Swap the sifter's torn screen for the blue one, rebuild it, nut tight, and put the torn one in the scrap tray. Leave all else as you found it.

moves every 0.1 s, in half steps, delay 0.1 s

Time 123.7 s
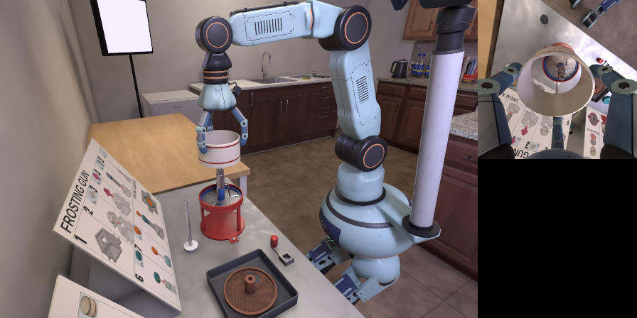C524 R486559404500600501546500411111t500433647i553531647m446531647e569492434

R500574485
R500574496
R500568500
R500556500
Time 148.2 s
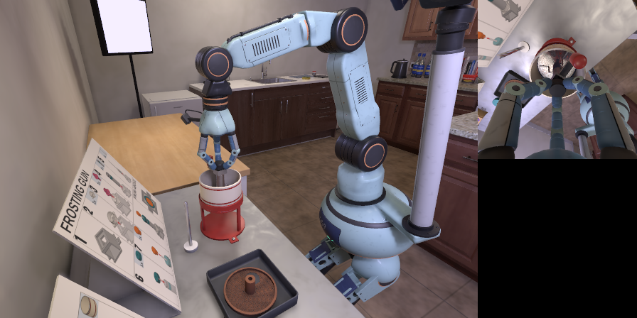C524 R486572401500600500581500558022t500482646i516510645m483509646e566493432

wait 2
Rt500506498i493496497m507495497
Rt500499500i499500500m501500500
Rt500498500i502501500m498501500
Rt500496500i503502500m497502500
Rt500496500i504502500m496502500
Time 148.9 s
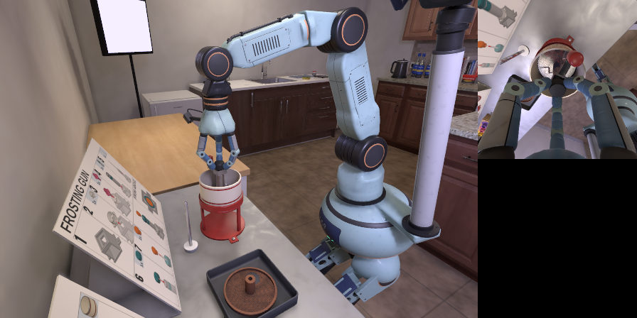C524 R486572401500600500584500554025t500480646i517510646m482510646e566493432

hold
Rt500497500
Ri502501500m499501500
R500496500500476500500t500498500
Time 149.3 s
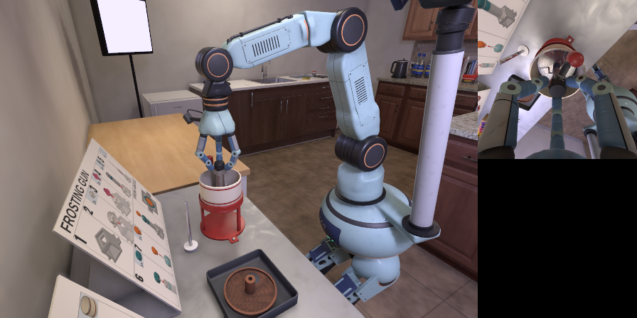C524 R486572401500600500584500554033t500476646i521512646m478512646e566493432

R500488500500432500500
R502488499500400500500
R502494499502388499500
R500498500501386497500
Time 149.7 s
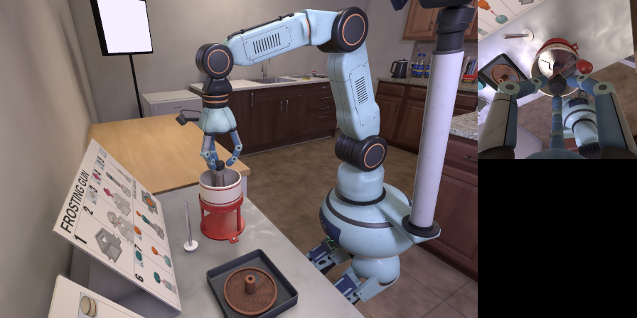C524 R486571401500600500544500590036t500474646i522513646m478513646e566493432

R500500500499388498500m499501500
R500500500500388500500
R500500500500388500500
R500500500499388498500
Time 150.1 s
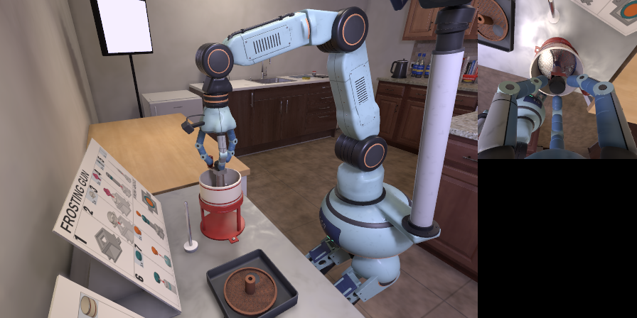C524 R486570401500600500462500592036t500474646i522513646m477513646e566493432

R498500501499388498500
R500500500500388500500
R500500500502388499500
R500500500502388499500
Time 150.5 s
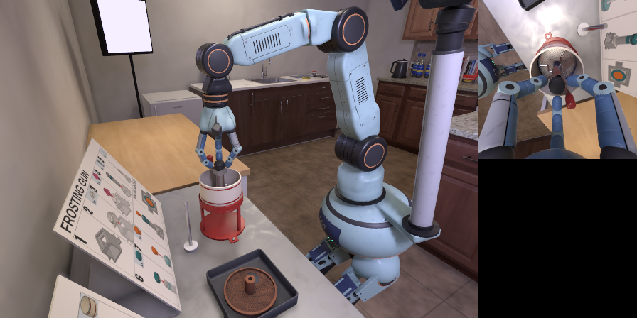C524 R486570401500600500406500533037t500474646i522513646m477513646e566493432

R500500500499388498500
R500500500499388498500
R500500500500388500500
R500500500500386500500
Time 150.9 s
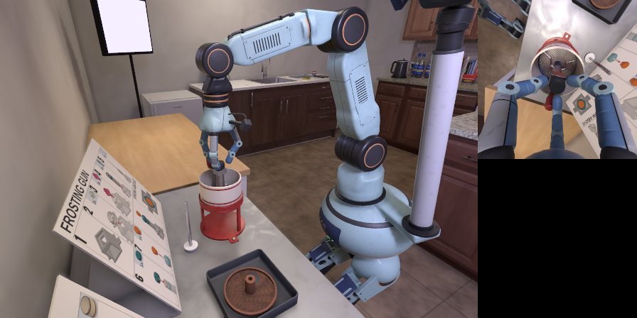C524 R486570401500600500407500462037t500474646i522513646m477513646e566493432

R500500500502386499500
R500500500502388499500
R500500500501388497500
R500500500499388498500
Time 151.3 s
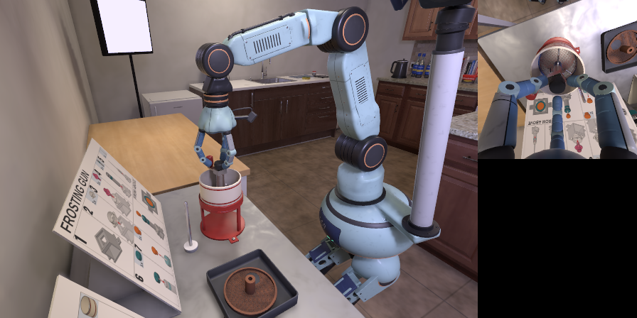C524 R486570401500600500477500403037t500474646i522513646m477513646e566493432

R500502500500390500500
R500500500500390500500
R500500500500388500500
R500500500502386499500
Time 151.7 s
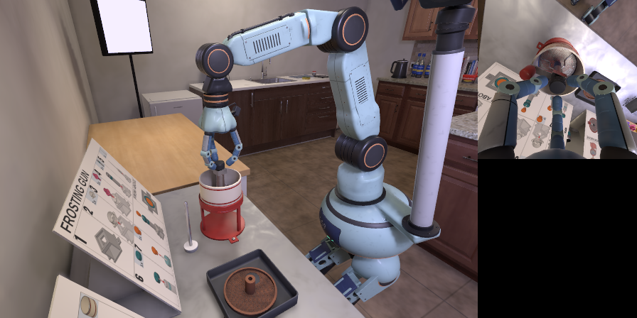C524 R486570401500600500557500418037t500474646i522513646m477513646e566493432

R500500500502388499500
R500502500499388498500
R500508500499388498500
R500508500500414500500
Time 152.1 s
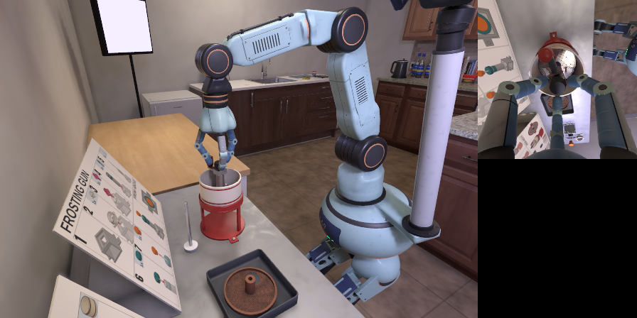C524 R486571401500600500599499488037t500474646i522513646m477513646e566493432

R500504500500458500500
R500500500500488500500
hold
hold
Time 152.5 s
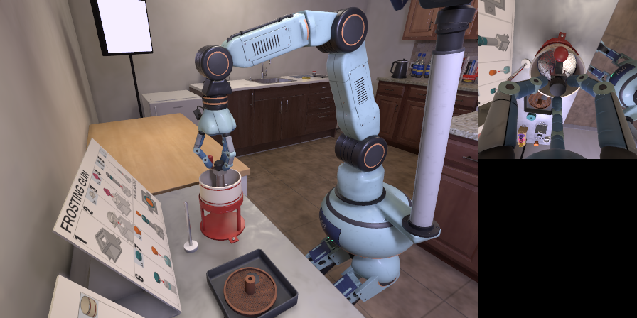C524 R486572401500600500598500517037t500474646i522513646m477513646e566493432

Rt500504500i497498500m504498500
hold
Rt500504500
Rt500504500i497498500m504498500
Rt500504500i497498500m504498500
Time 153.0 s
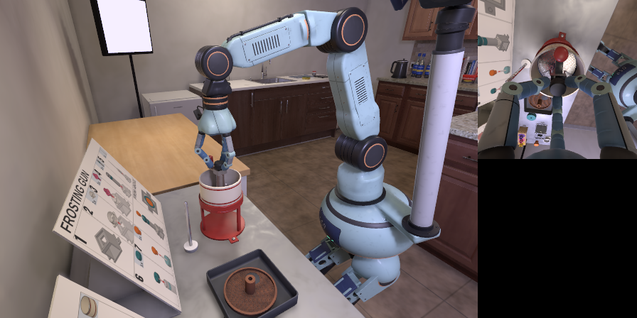C524 R486572401500600500599500517029t500478646i520511646m480512646e566493432

Rt500504500i497498500m504498500
Rt500499500i501500500m504497500
Rt500504498i495497497m505497497
Rt500509496i489494495m511493494
Ri488494495
R501500502500526500500m510494495
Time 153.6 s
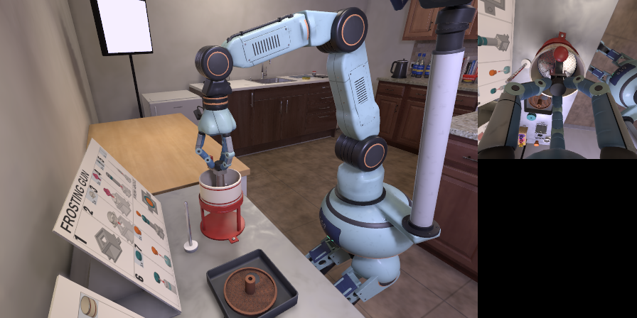C524 R486572401500600500599500517023t500481646i518510646m483510646e566493432

R501500502500570500500
R500500500501600502500i490494495
R500500500501610502500t500509496i489494495m512493494
R500500500500612500500t500510496i487493494m513492493
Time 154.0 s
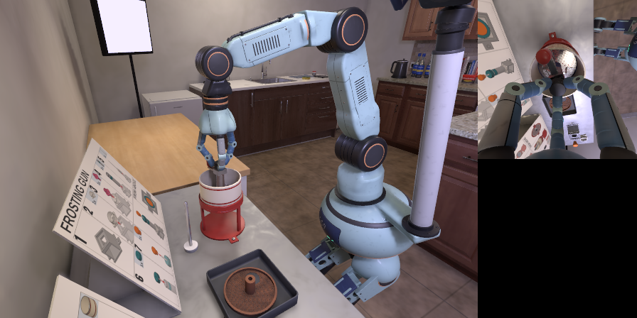C524 R486572401500600500593500464022t500481646i517509646m484510646e566493432

R500500500500612500500t500512495i486492493m514491492
R500500500500612500500m515491492
R500500500501612502500i485492492m514491492
R500500500501612502500
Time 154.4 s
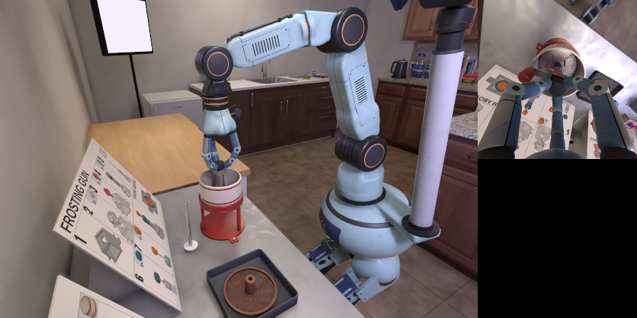C524 R486572401500600500536500407022t500482646i517509646m484510646e566493432

R502500499499612503500
R500500500498612501500
R500500500500612500500
R500500500500614500500
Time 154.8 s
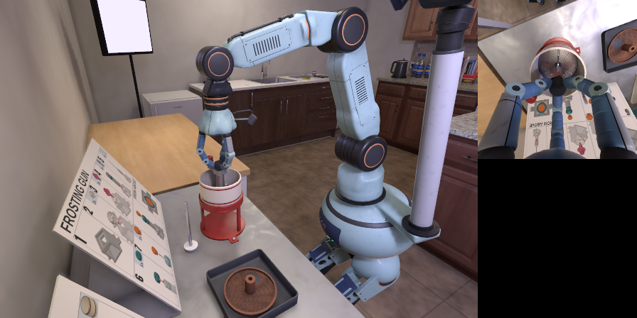C524 R486572401500600500465500406022t500482646i517509645m484509646e566493432

R500500500501612502500
R500500500501612502500
R499500498498612501500
R500500500498612501500
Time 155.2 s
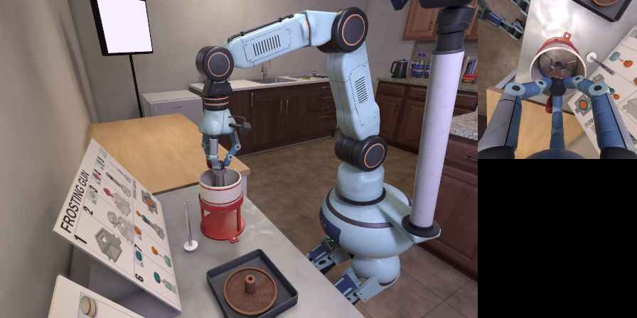C524 R486572401500600501403500474022t500482646i517509645m484509646e566493432

R500500500501612502500
R500500500501612502500
R500498500501610502500
R498498501500612500500
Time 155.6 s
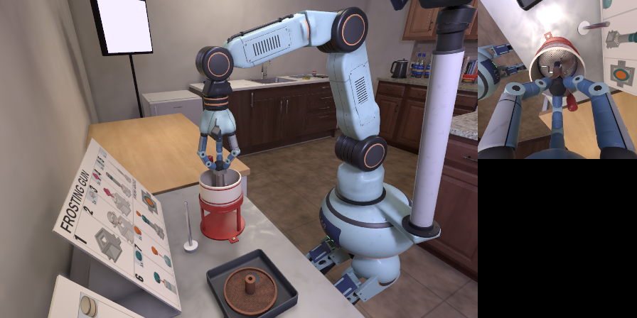C524 R486572401500600500411500545022t500482646i517509645m484509646e566493432

R498500501498614501500
R500500500499612503500
R500498500501612502500
R500498500501610502500
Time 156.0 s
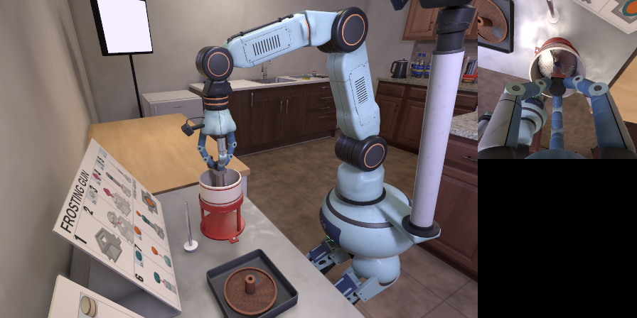C524 R486572401500600500484500599022t500482646i517509645m484509646e566493432

R500498500501612502500
R500498500500612500500
R498498501500612500500
R500498500500588500500
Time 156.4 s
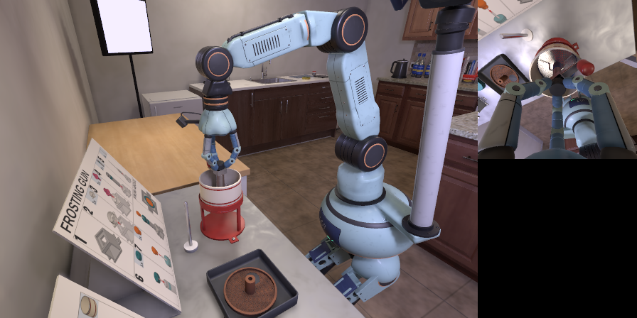C524 R486572401500600500554500584022t500482646i517509645m484509646e566493432

R500498500500544500500
hold
hold
hold
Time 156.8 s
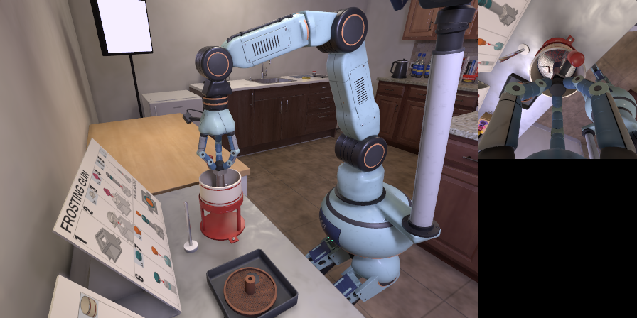C524 R486572401500600500583500556022t500482646i517509646m484509646e566493432

hold
hold
R501496502
Rt500512494i486493493
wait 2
Rt500506497i493496497m507495496
Rt500500501i500499500m501500500
Rt500498500i502501500m498501500
R500498500t500496500i503502500m497502500
Rt500494499i505503499m495503499
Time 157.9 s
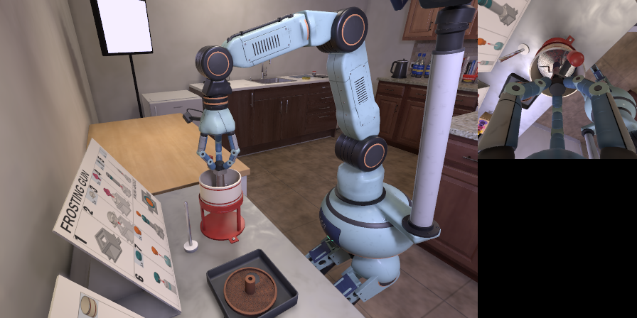C524 R486572401500600500582500557024t500480647i518510646m483510646e566493432

R500500500t500494500i505503500m495503500
Rt500497500i503502500m497502500
Ri501501501
R500498500500476500500
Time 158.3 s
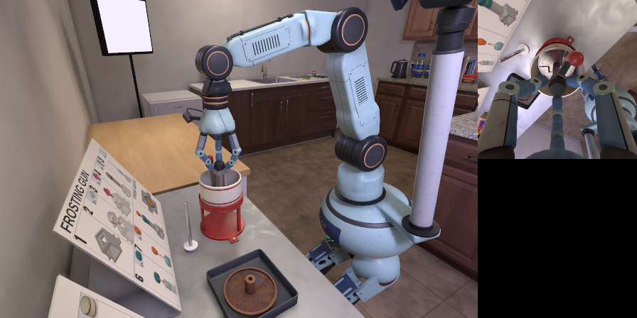C524 R486571401500600500582500557036t500474646i523513646m477513646e566493432

R500494500500430500500
R500492500500398500500
R500496500500390500500
R500498500500390500500
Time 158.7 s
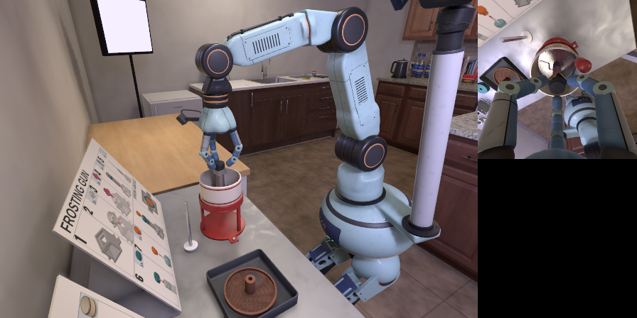C524 R486571401500600500559500581037t500474646i523513646m477513646e566493432

R500500500502390499500
R500500500502388499500
R500500500499388498500
R500500500499390498500
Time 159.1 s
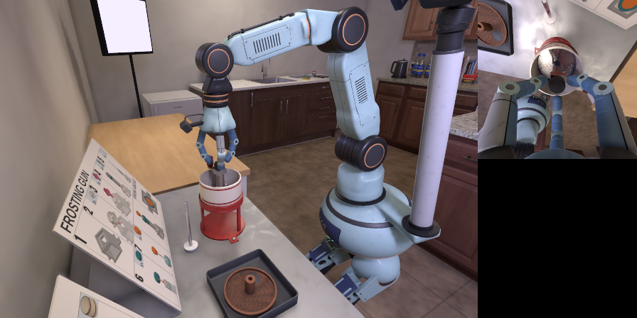C524 R486570401500600501469499595037t500474646i523513646m477513646e566493432

R500500500500388500500
R500500500500388500500
R500500500501390497500
R500500500501388497500
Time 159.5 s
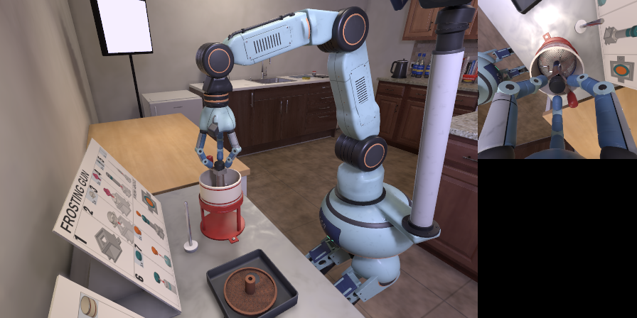C524 R486570401499600500409500542037t500474646i523513646m477513646e567493432

R500500500500388500500
R500500500500390500500
R500500500499390498500
R500502500501388497500
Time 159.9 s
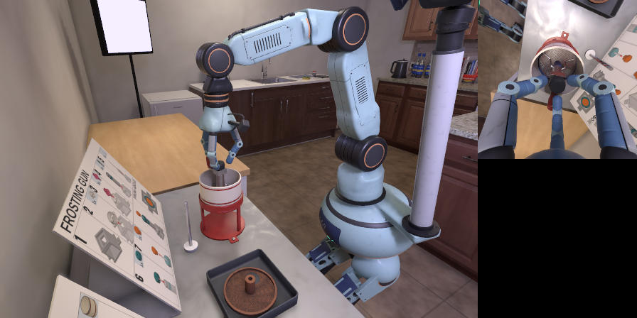C524 R486570401499600500408499461037t500474646i523513646m477513646e567493432

R500500500502388499500
R500500500500388500500
R500500500499388498500
R500500500499388498500
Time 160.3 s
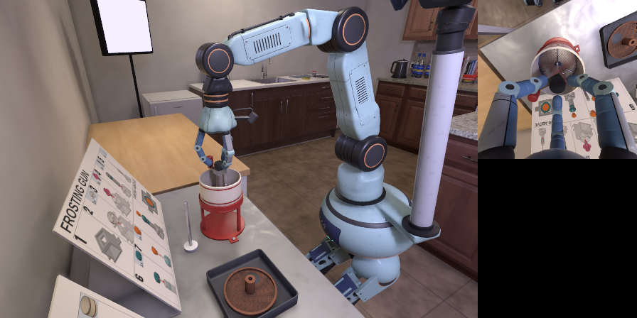C524 R486570401500600500467500405037t500474646i523513646m477513646e566493432

R500500500500388500500
R500500500500390500500
R500500500502390499500
R500500500502388499500
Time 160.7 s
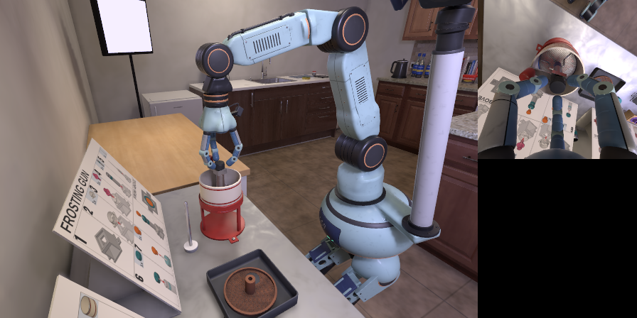C524 R486570401500600500539500408037t500474646i523513646m477513646e566493432

R500500500500388500500
R500502500499388498500
R500506500499388498500
R500508500500414500500
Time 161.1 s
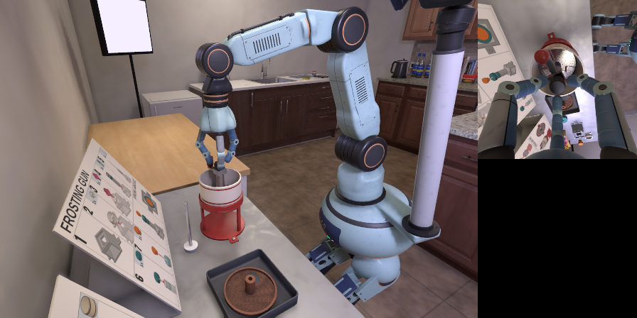C524 R486570401500600500594500467037t500474646i523513646m477513646e566493432

R500506500500458500500
R500500500500488500500
hold
R500500500
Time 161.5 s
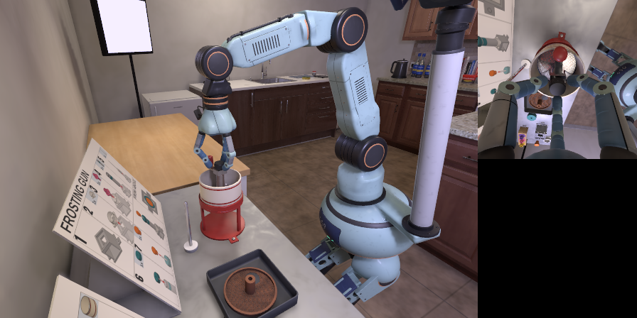C524 R486572401500600500599500517037t500474646i523513646m477513646e566493432

Rt500505500i496498500m503498500
hold
Rt500505500i496498500
Rt500505500i496498500m503498500
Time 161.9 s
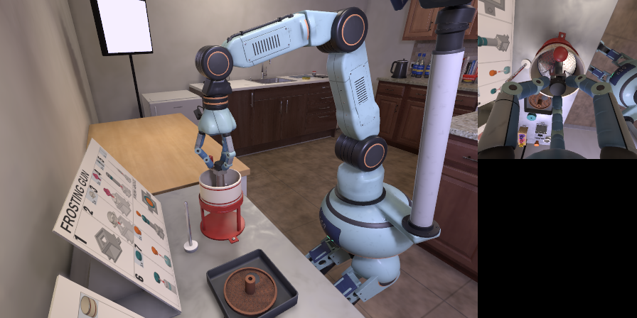C524 R486572401500600500599500517030t500478646i520512647m480512646e566493432

Rt500505500i496498500m503498500
Rt500499500i496497500m503498500
Rt500499500i500500499m504498501
Rt500505498i495497497m503498498
Rt500511496i489494494m509495495
Rt500511496i487493494m511494494
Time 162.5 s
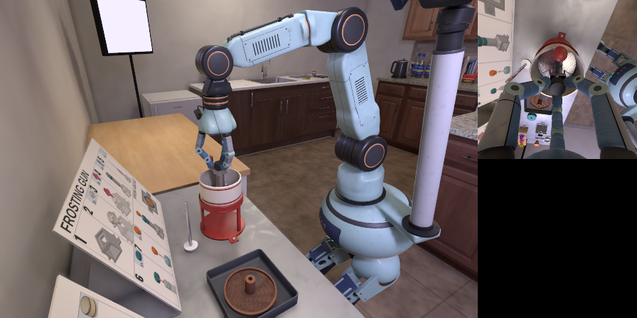C524 R486572401500600500599500517025t500479647i518510647m482510647e566493432

R500500500500526500500
R502500499501570502500
R502500499501600502500
R500500500500610500500t500510496i487493494
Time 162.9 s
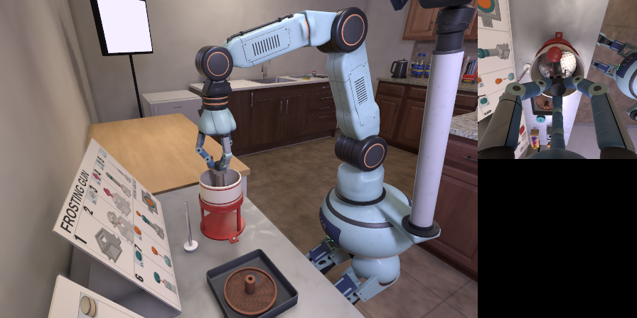C524 R486572401500600500600500493022t500482646i517510646m483510646e566493432

R500500500500612500500t500512495i485493493m512493494
R500500500500612500500t500513494i484492492m513492493
R502500499499612503500i483491491m514491492
R502498499501612502500
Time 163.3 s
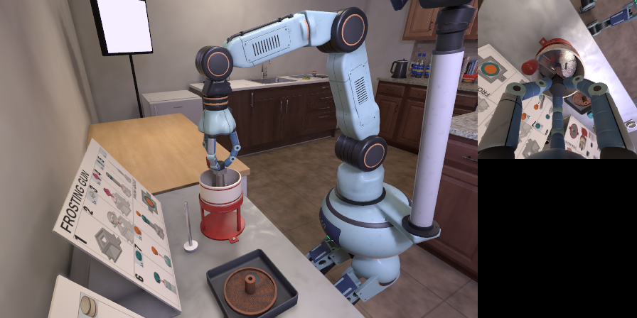C524 R486572401500600500570500429022t500482646i517509646m484510646e566493432

R500498500500612500500i483492491
R500500500498612501500
R500498500499610503500
R499498498500612500500
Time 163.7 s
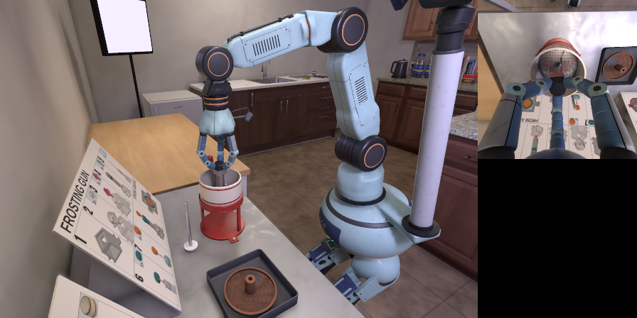C524 R486572401500600500484500401022t500482646i516510646m483510646e566493432

R499498498500612500500
R500498500501614502500
R500498500501612502500
R498498501498610501500
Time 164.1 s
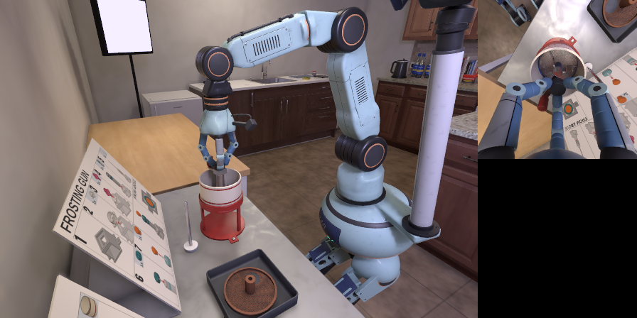C524 R487572401500600501415500447022t500482646i516510646m483510646e566493432

R498498501498612501500
R500498500501612502500
R500498500501612502500
R498498501501614502500
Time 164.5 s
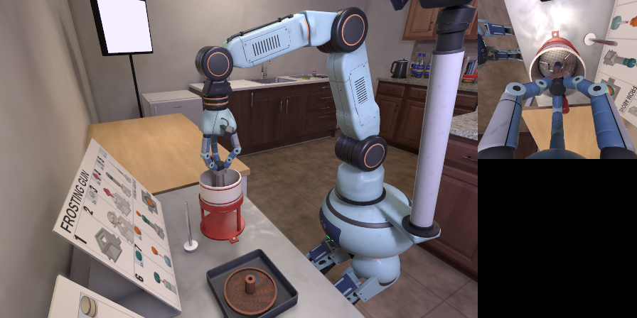C524 R486572401500600500403500526022t500482646i516510646m483510646e566493432

R498498501501614502500
R501498502501610502500
R501498502499612503500
R501498502498612501500
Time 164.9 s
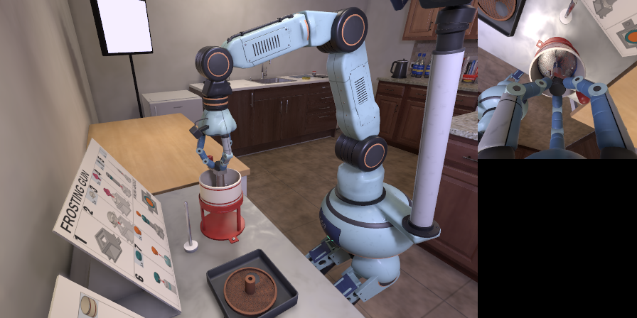C524 R486572401500600500455500589022t500482646i516510646m483510646e566493432

R501498502500610500500
R500498500500612500500
R501498502501612502500
R501498502501612502500
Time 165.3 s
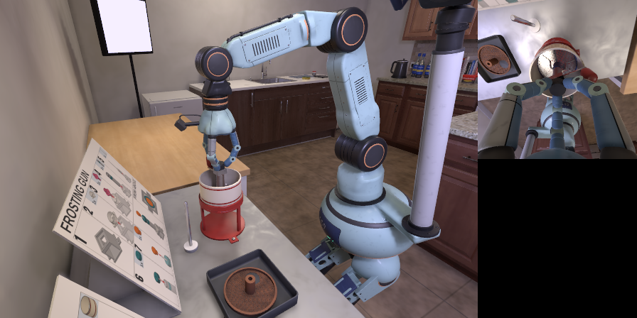C524 R486572401500600499536500593022t500482646i516510646m483510646e566493432

R500498500500586500500
R500498500500542500500
Rt500512494i485494493m512493494
Rt500510496i488496495m509495496
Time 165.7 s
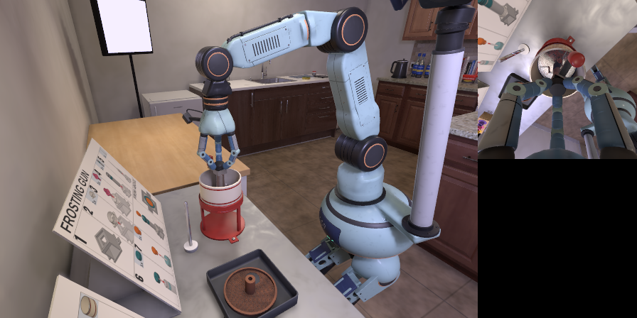C524 R486572401500600499582500557022t500482646i516510646m483510646e566493432

hold
R503498501t500505498i494497497m505497498
Rt500499500i500499500m500499500
Rt500498500i502500500m498501500
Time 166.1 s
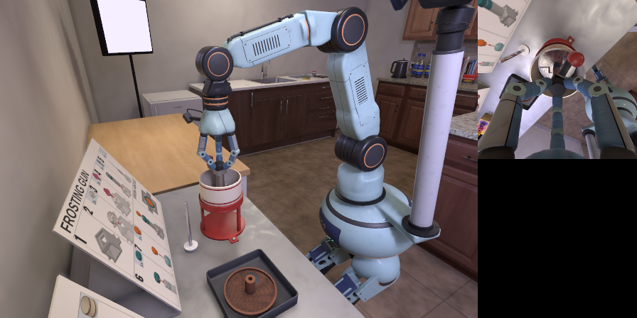C524 R486572401500600500583500556023t500481647i517511646m483510646e566493432

Rt500496500i503502500m497502500
Rt500494500i505503500m495503500
Rt500493499i505503500
Rt500496500i503502500
